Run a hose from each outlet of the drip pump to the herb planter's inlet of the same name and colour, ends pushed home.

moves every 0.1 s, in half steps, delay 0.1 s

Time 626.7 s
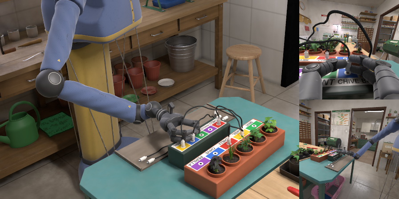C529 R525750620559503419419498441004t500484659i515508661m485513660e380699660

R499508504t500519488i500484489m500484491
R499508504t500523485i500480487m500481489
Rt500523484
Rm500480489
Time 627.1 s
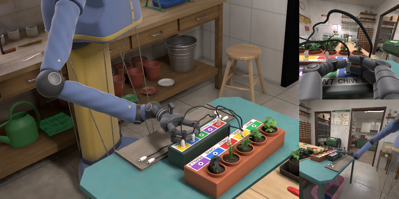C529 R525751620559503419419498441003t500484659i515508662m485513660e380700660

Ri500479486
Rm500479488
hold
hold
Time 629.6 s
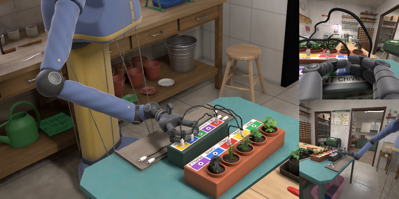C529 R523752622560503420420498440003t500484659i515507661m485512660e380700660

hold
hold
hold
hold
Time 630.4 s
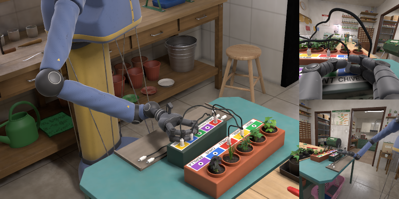C529 R523752623560504420420498440003t500484659i515507661m485512660e380700660

hold
hold
hold
hold
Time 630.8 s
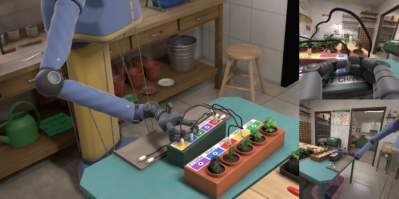C529 R523752623560504420420498440003t500484659i515507661m485512660e380699660

hold
hold
hold
hold
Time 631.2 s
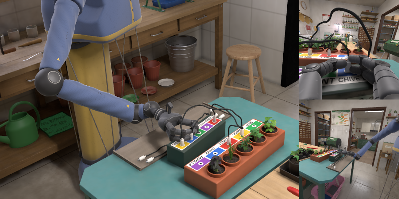C529 R523752623560504420420498440003t500483659i515507661m485512660e380699660

hold
hold
hold
hold
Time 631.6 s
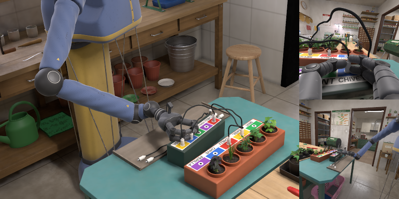C529 R523752623560504420420497439003t500483658i515507661m485512659e380699660

hold
hold
hold
hold
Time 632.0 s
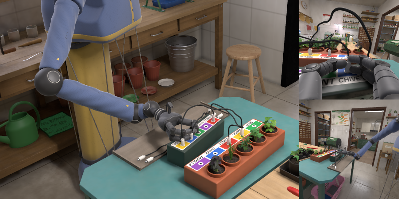C529 R523751623561504421421497439003t500483658i515507661m485512659e380699660

hold
hold
hold
hold
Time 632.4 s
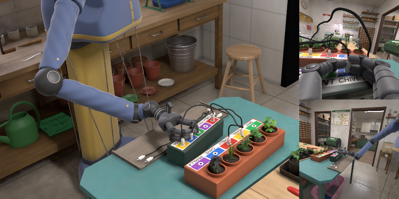C529 R523751623561504421421497439004t500483658i515507661m485512659e379699660

hold
hold
hold
R507522483493504505500
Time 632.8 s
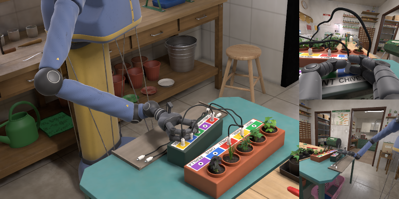C529 R523751623561505421421497439004t500483658i515507661m485512659e379699660

R507524483488504513500
R505524483491504510500
hold
hold
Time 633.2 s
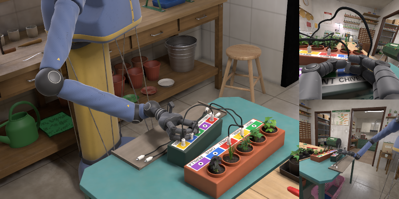C529 R524751623560504420421490440003t500483658i515507661m485511659e380699660

hold
hold
hold
hold
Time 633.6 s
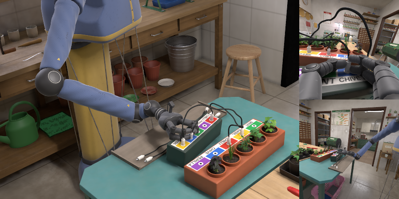C529 R523751623560505420420490440003t500483658i515507661m485511659e380699660

hold
hold
hold
hold
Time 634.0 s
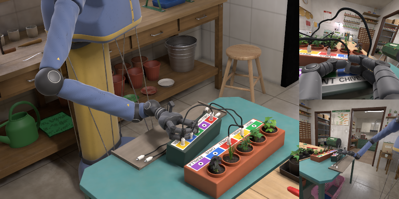C529 R523751623560505420421489440003t500483658i515507661m485511659e380699660

hold
hold
hold
hold
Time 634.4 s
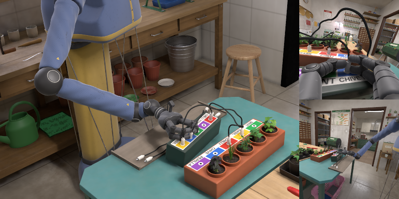C529 R523751624560506420421488440003t500483658i515507661m485511659e380698659

hold
hold
hold
hold
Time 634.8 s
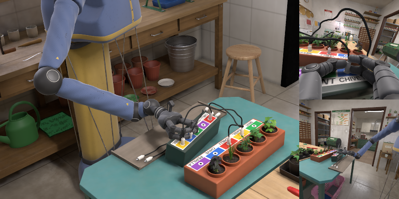C529 R523751624560507420421488439003t500483658i515507661m485511659e379698659

hold
hold
hold
hold
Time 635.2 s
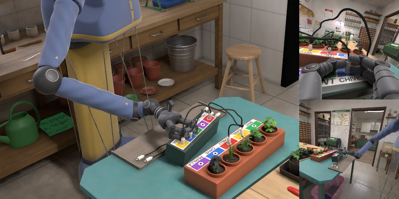C529 R523751624561507421422487439003t500483658i515507661m485511658e379697659

hold
hold
hold
hold
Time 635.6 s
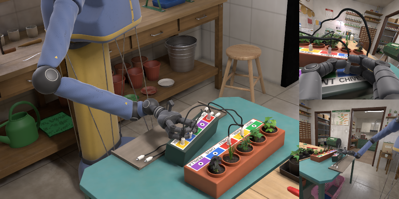C529 R523751624561508421422487438003t500483658i515507661m485511658e378696658

hold
hold
hold
hold
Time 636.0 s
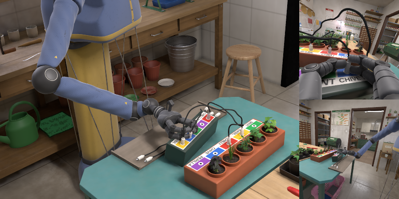C529 R523751624561508421422487438003t500483657i515507661m485511658e378696658

hold
hold
hold
hold
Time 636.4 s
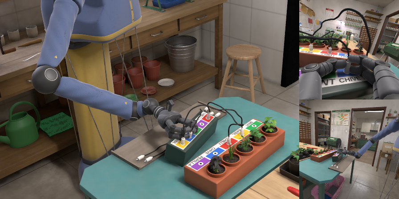C529 R523751624561508421423487438003t500483657i515507661m485511658e378696658

hold
hold
hold
hold
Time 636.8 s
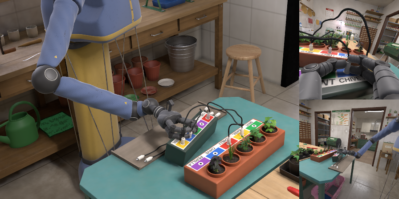C529 R523751624561509422423487438003t500483657i515507661m485511658e378696658

hold
hold
hold
hold
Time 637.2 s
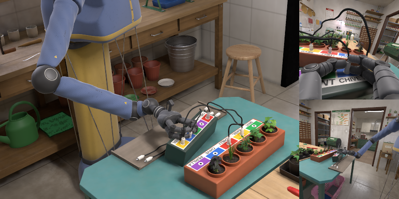C529 R523751624561509422423487438003t500483657i515507660m485511658e378696658

hold
hold
hold
hold
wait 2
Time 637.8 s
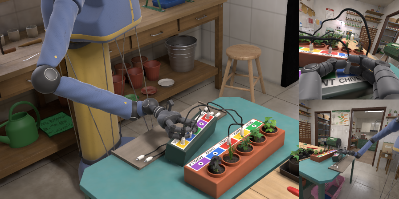C529 R523751624562509422423487438003t500483657i515507660m485511658e378696658

hold
hold
R507518485500508481500t500522489i500482489m500484493
R507508491505510473500t500519491i500485491m500486495
R509506488t500516494i500488494m500489497
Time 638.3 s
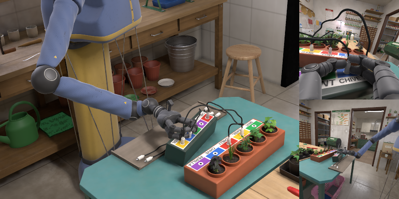C529 R523751625560508421421493439003t500483658i515506660m485511659e378697659

R509506488t500513495i500490495m500491497
R507504489497504486500t500512496i500492496m500492498
Rt500511496m500493498
Rt500510497i500493496
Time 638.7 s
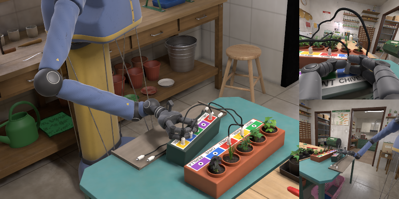C529 R523751624560506420420494440004t500483658i515507661m485511659e379699660

hold
Rt500509498i500494497m500494499
Rt500507499i500495498m500496500
hold
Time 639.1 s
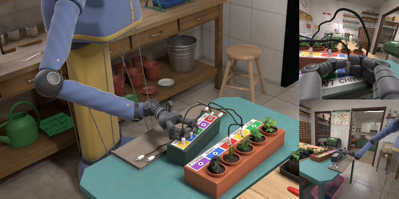C529 R523751624560505420420495440004t500483658i515507660m485511659e379699660

hold
hold
hold
hold
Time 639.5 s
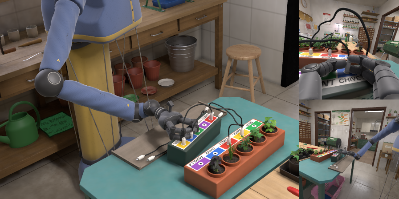C529 R524751624560505420420495440004t500482658i515507661m485511659e380700660

hold
hold
hold
hold
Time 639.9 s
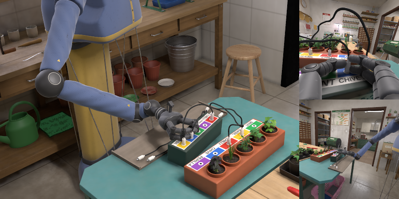C529 R524751624560504420420496440004t500482659i515507661m485511660e380700660

hold
hold
hold
hold
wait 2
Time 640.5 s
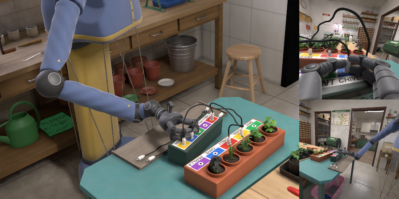C529 R524751624560504420420496440004t500482659i515507661m485511660e380700660

hold
hold
hold
hold
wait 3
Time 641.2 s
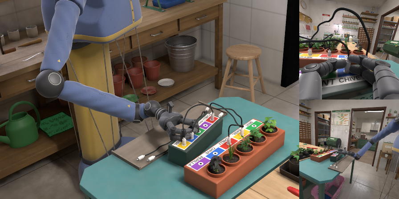C529 R524751624560504420420496440004t500482659i515507661m485511660e380700661

hold
hold
R497500499501502497500
hold
R499500496
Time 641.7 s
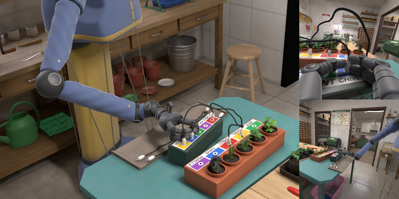C529 R524751624560504420420497440004t500482659i515507661m485511660e380700661

hold
hold
hold
hold
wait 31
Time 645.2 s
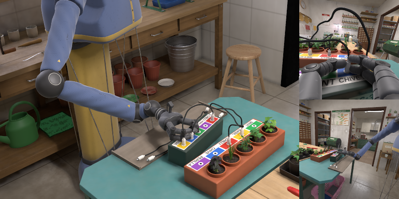C529 R524751624559504420420497441004t500482659i515507661m485511660e380700661

hold
hold
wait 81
R494500502
R490500508
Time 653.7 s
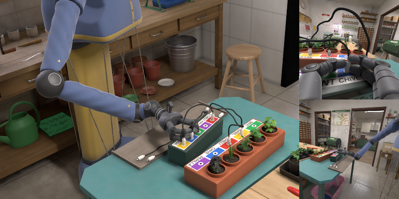C529 R523751624559504420420497441004t500482659i515507661m485511661e380700661

R492500507
hold
hold
hold
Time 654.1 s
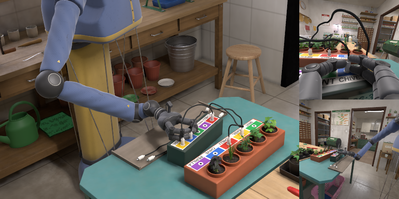C529 R522751625559504419419497441004t500483660i515507662m485512661e379701661

hold
hold
hold
hold
hold
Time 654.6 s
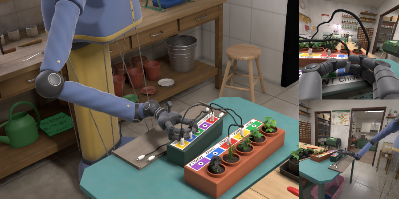C529 R522751625559504419419497441004t500483660i515507662m485512661e379701661

hold
hold
hold
hold
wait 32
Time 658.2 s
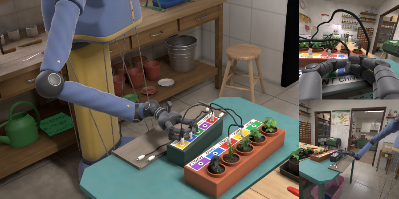C529 R522751625559504419419497441004t500483660i515507662m485512661e379701661

R500498500497500503500
R500496500493500509500i500495497e504492494
R500492500
R500488500t500506497m500496498
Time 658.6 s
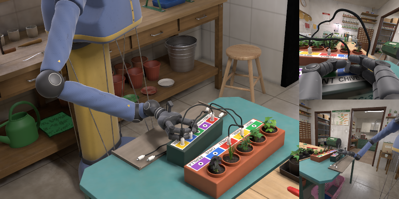C529 R522751625559504419420492441004t500483660i515508662m485511661e380700660

Rt500506498
Rt500505498i500496498m500497499
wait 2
R500492500t500507497i500495497m500496498
R500496500
R498502501
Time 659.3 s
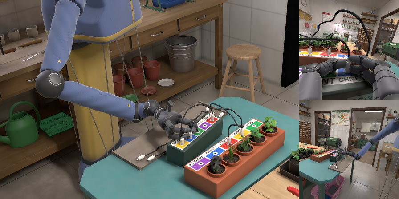C529 R522751625559504419420492441004t500483660i515508662m485511661e380700661

R498506501
R499512503
R497516503e493512509
R497516503e491512510
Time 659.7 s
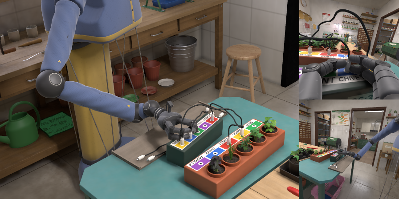C529 R522751625559503419419493441004t500483660i515508662m485511661e380701662

hold
Rt500508496i500493496m500495497
hold
hold
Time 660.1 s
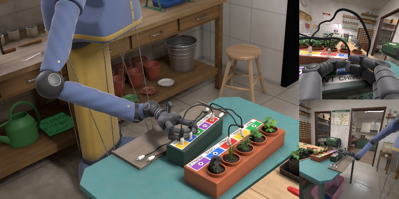C529 R522752625559503419420492441004t500483660i515508662m485511660e379702662

R499506503t500509495i500492495m500494497
R498498501
R498498501t500510495i500491495m500493497
R499498503
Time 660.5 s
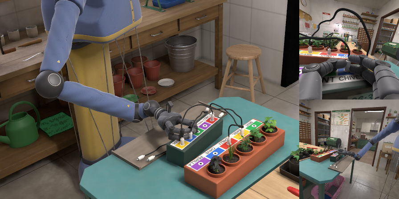C529 R522752625559504419420492441004t500483660i515508662m485511660e379702662

Rt500511494m500492496
Ri500490494
Ri500491494
Rt500508495i500496495m500496497
R500494500t500502498i500504498m500503499
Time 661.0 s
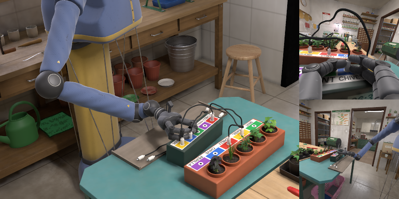C529 R522751625559504419420492441004t500483659i515508661m485511660e379702662

R505484496504500492500t500497499i500510499m500507500
R508476493508500487500t500496499i500511499m500508500
R507480495505500490500t500496500m500507500
Ri500504500m500504500
